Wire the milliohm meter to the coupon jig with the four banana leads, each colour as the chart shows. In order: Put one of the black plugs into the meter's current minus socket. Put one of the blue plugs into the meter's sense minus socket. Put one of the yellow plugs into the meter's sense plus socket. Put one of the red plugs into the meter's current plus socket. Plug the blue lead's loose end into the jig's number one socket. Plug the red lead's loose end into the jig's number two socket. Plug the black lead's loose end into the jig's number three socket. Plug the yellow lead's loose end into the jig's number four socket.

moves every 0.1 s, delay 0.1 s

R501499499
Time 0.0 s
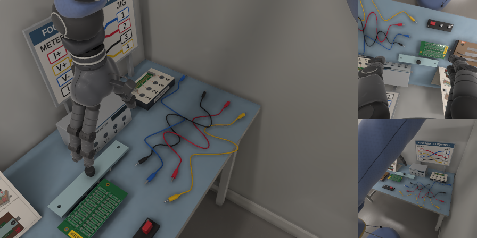C547 R460623352501600499456500410152t500408677i515590678m485590678e552507403

hold
hold
R500498498
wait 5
Rt500501500i500499500m500499500
Rt500509500i500491500m500491500
Rt500512500i500488500m500488500
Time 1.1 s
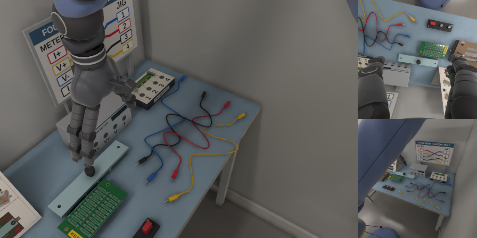C547 R460623352501600499456499410152t500408677i515590678m485590678e552507403

R501498498t500511499i500489499m500489499
Rt500508499i500490499m500490499
Rt500507500i500489500m500489500
R500498499t500506500i500488500m500488500
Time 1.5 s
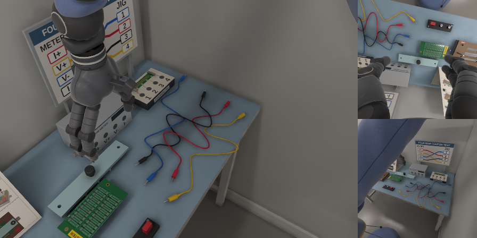C547 R460623352501600499456499410130t500422676i515575678m485575678e553507403

Rt500506500i500488500m500488500
Rt500507500i500488500m500488500
R501498498t500508500i500488500m500488500
R501497497t500508500i500488500m500488500
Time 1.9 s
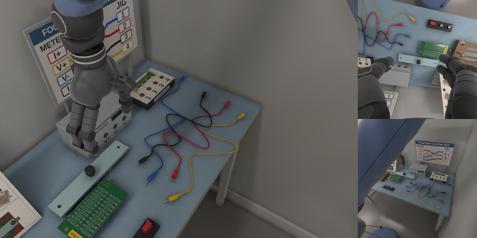C547 R460623352501600499456499410107t500430677i515561678m485561678e553507403

Rt500509500i500488498m500488498
Rt500509500i500488492m500488492
Rt500510500i500488487m500488487
Rt500510500i500488485m500488485
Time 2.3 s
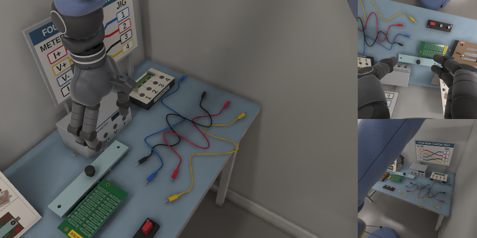C547 R460622352501600499456500410077t500442677i515542673m485542673e553507403

Rt500510497i500489490m500489490
R500496498t500512490i500490495m500490495
R500490498t500512485i500491498m500491498e500493501
R501482498t500512485e500485501
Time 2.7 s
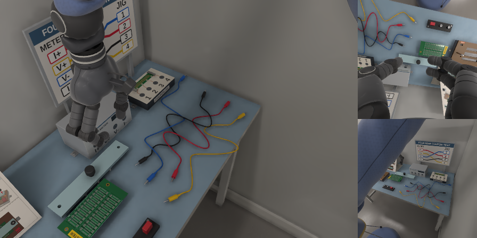C547 R460622352501600499456499410049t500457670i515529661m485529661e553505403

R501474498t500510491i500495500m500495500e501480501
R501473498t500508496i500496500m500496500e501480501
R501477499t500506499e500482502
R500479499t500505500e499482502
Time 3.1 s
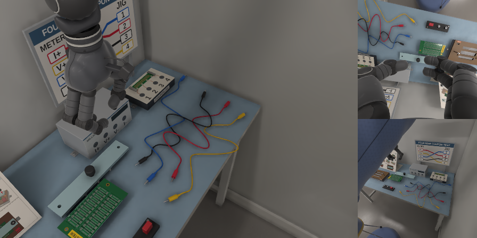C547 R460611352501600499456500410030t500470658i515523660m485523660e553496403

R500480499t500506500e499482502
R500477498t500504499i500499499m500499499e500480501
R501477498t500502500i500500501m500500501e500481501
R501482498t500501500i500498500m500498500e499484502
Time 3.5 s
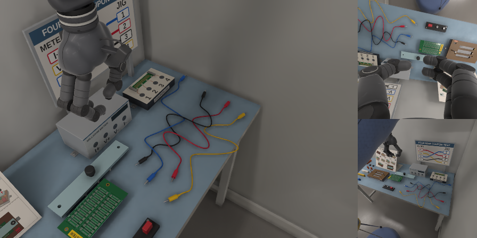C547 R460602352501600499456499410023t500476658i515521660m485521660e553487403

Rt500500501i500500501m500500501e498490503
Rt500501501
R500499499i500501500m500501500
Rt500501500
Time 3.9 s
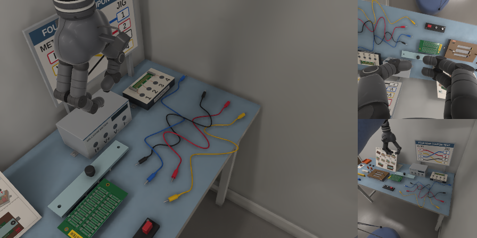C547 R460600352501600499456500410022t500476659i515521661m485521661e552484403

R501497498
hold
B501503497
B504512491
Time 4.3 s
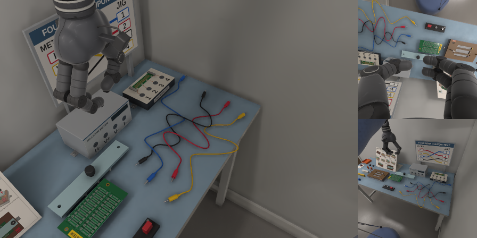C547 R460599352501600499456499410022t500477659i515521660m485521660e553484403

B507522483
B511532475
B514541468
B517548463
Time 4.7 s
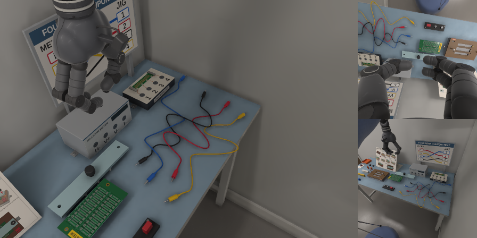C547 R459599351500600499450499413022t500477659i515522660m485522660e554483395

B520556457
B522561453
B522562452
B523564450
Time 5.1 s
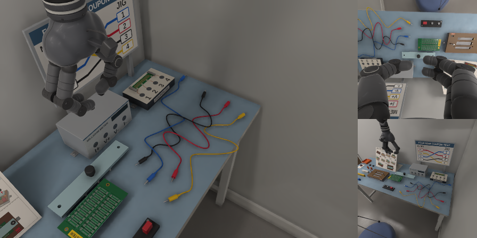C547 R456599350500600499440499420022t500477659i515522660m485522660e557484380

B523563450
B522560453
B519555458
B517550462
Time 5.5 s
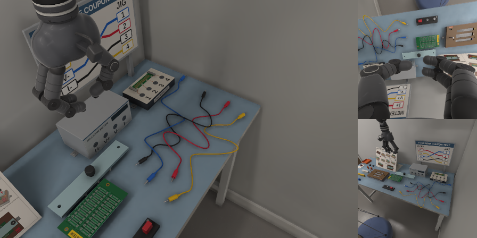C547 R454599348500600499430500429022t500477659i515522660m485522660e558484369

B515542467
B512533474
B508524482
B504513490
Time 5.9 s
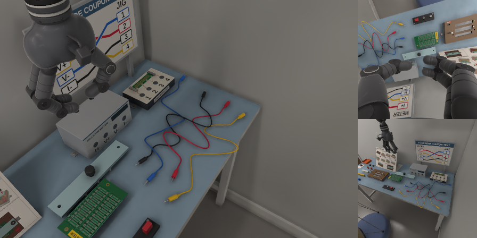C547 R452599348500600499423500436022t500477659i515522660m485522660e558484358

hold
hold
hold
hold
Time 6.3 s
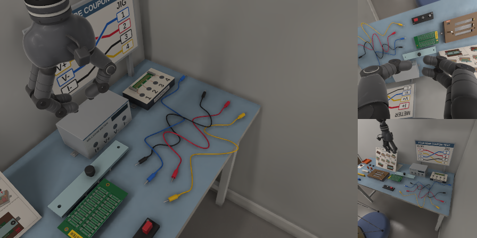C547 R452599348500600499422499438022t500477659i515522660m485522660e557484356

hold
R502501502500498500500
R507505508500495500500
R512515515500491500500
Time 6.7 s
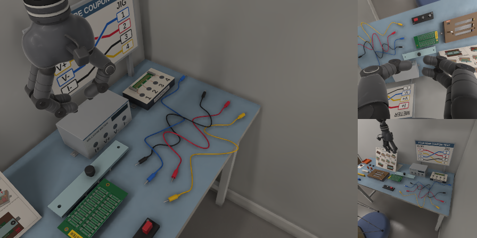C547 R452600349500600499423499437022t500477659i515522660m485522660e557484356

R514526519500485500500
R515537520501479500500e508519511
R514541519501475500500e507522512
R513543517501473500500e509535519
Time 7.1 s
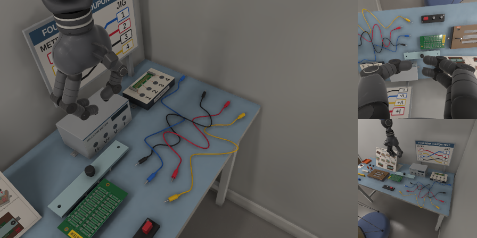C547 R457611357500600499438499422022t500477659i515522660m485522660e561490359

R512542516501472500500e509537519
R512541515501471500500e507532515
R510539513501471500500e507535515
R509539512501472500500e507536515
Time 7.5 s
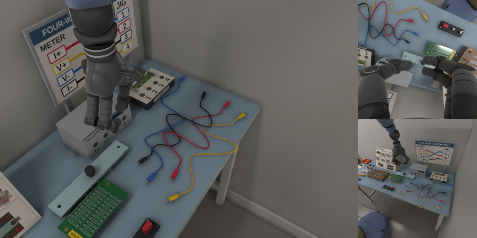C547 R463632365501600499480499402022t500477659i515522660m485522660e564507367

R510540512500471500500e508538514
R509540512500471500500e508539513
R510542512501472500500e505533510
R509544512501472501500e501524507
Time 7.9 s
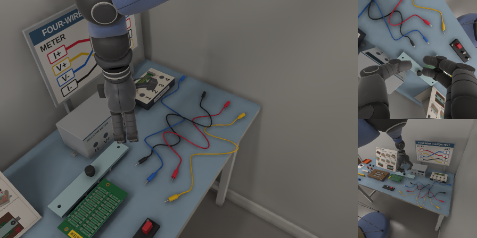C547 R467647370501600499518499402022t500477659i515522660m485522660e566519372

R509545512501473501500e500525507
R509544511501477500500e504537509
R508542509501481500500e504538508
R506535507501487501500e506535506
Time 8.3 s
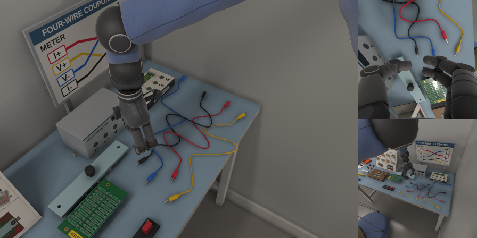C547 R471667376501600499554499416022t500477659i515522660m485522660e566530375

R504527504501493501500e507533505
R502518501501497500500e503523503
R501510500
hold
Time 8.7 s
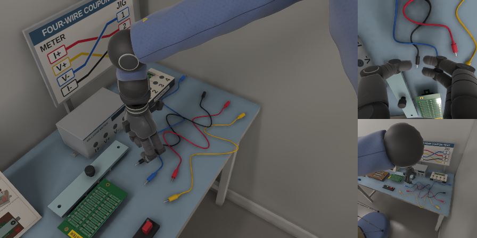C547 R473681379501600500565500424022t500477659i515522660m485522660e567543377

hold
hold
R500499499
hold
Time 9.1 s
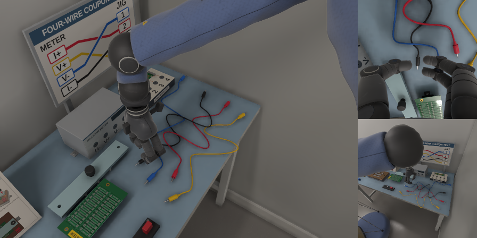C547 R473682379500600500565500424022t500477659i515522660m485522660e567543377

hold
hold
R501504498
R502511498500501500500e504517502
R502516499e508527503
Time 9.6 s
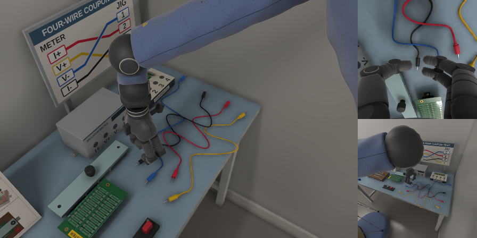C547 R473683379501600500565500424022t500477659i515522660m485522660e567544377

R502518499
R501515499
R499511498500500501500
R499506498
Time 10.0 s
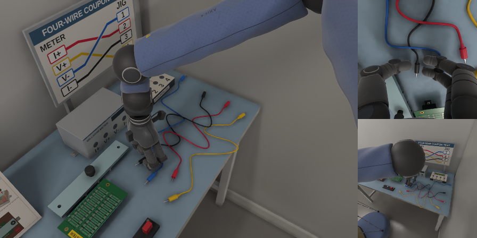C547 R473691379500600500564500423022t500477659i515522660m485522660e568553378

R500504499
R500501499
hold
hold
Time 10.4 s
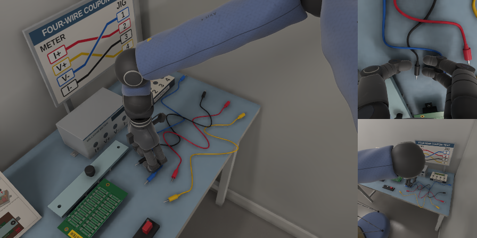C547 R474693379500600500564500423022t500477659i515521660m485521660e568554378

hold
hold
R500500499
R500502499
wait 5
R498500498500498500500
R497499497500496500500t500504501i500496501m500496501
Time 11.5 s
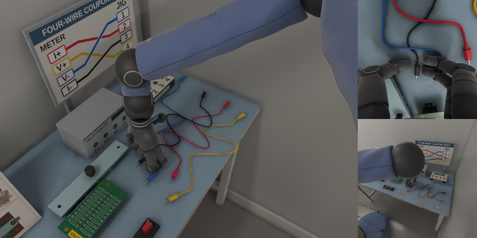C547 R473693379500600500565500424022t500477658i515522660m485521660e568554378

R497499498500496500500t500505500
Ri500495500m500495500
R500499499501500500500t500504500i500495500m500495500
Ri500495500m500495500
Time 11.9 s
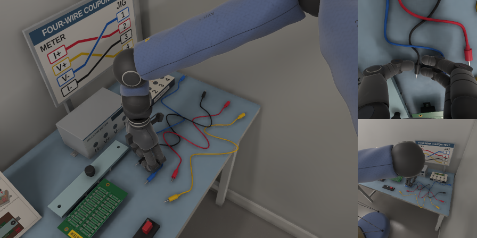C547 R473693379500600499568500427013t500482659i515517660m485517660e567554378

Rt500503500
Rt500499499i500500499m500499499
Rt500502498i500498499m500497499
Rt500505497i500496498m500495498
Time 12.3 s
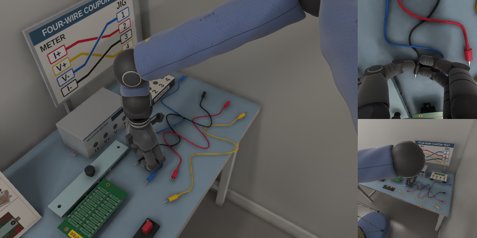C547 R473693379500600500568500426008t500483658i515514659m485514660e567554378

hold
hold
R500494498
R500489499500501500500t500504498i500496498m500496498
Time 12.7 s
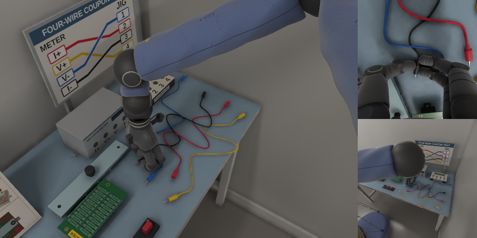C547 R473693379500600500568500426005t500485658i515513659m485513660e567554378

R500484502500505500500
R501480505500511500500i500496499
R501481510500518500500
R501484515500524500500m500495498e504496499
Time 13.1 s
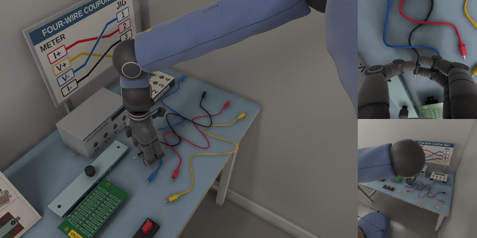C547 R473685381499600500555500416005t500485658i515512660m485513660e570551378

R501489518500527499500t500505498
R501491519500529499500i500496498
R500494517500529500500
R500496518501529500500
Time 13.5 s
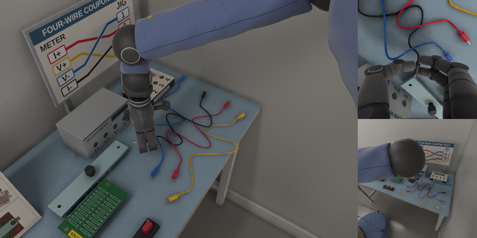C547 R473682389500600500521500402005t500485658i515512660m485513660e571551378

R497497518501528500500e496506501
R496498519501528500500e494506501
R494499519501527500500e492506502
R493501518500525500500e490508501
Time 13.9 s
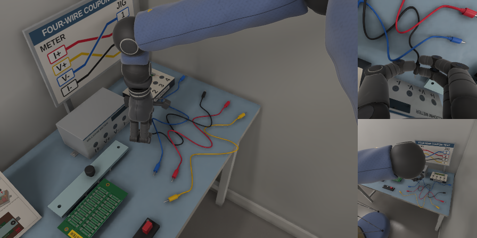C547 R472682398500600500474500403005t500485658i515512660m485513660e569553378

R489502517500519500500e486507502
R489505514501512500500e486508502
R489501511
R493503505
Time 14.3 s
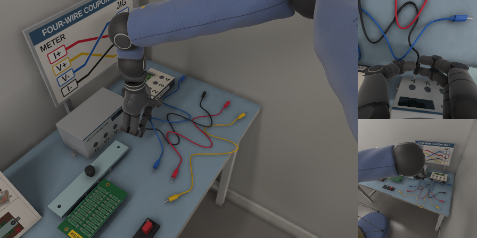C547 R467683405500600500455500411005t500485658i515512660m485513660e563555379

R496500501500500500500
R498498500
hold
hold
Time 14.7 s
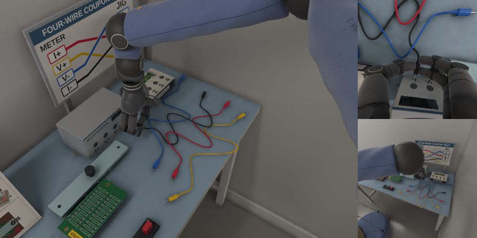C547 R466684406500600500455500411005t500485658i515512660m485513660e562555379

hold
R497497500
R494496502501501501500
R491495503
R490495504500501501500
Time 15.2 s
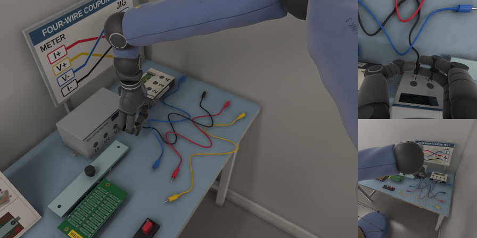C547 R464683407500600500454500411005t500485658i515512660m485513660e561555379

R491497503500501500500
R494499502
R496500501
R496501501
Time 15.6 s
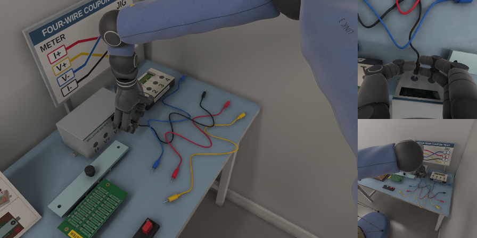C547 R461683409500600500453500411005t500485658i515512660m485513660e558556379

R496500501
R496499501
R496498501
R496497501
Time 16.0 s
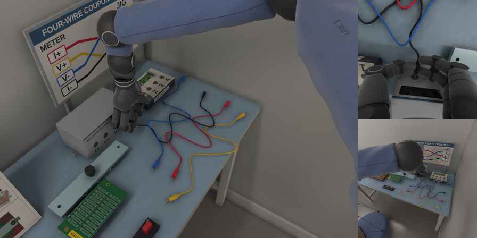C547 R459684410500600500453500411005t500485658i515512660m485513660e556556379

hold
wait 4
Rt500509495i500492496m500491495
Rt500515491i500488493m500487492
R498498500t500516490i500486492m500485491
